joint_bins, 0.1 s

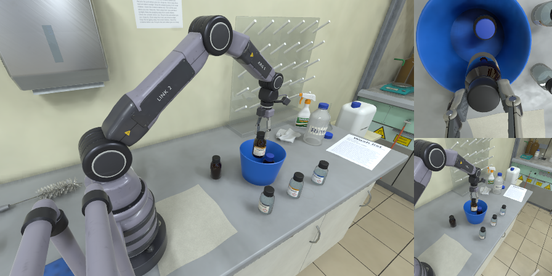R joints -5 47 79 0 55 -3, 527 50 228, 0 1 -100, 14 -99 -1, 33. Camera 24 -421 591, 42 75 -51, 87 -49 0

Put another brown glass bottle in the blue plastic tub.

128 134 129 128 120 128 0
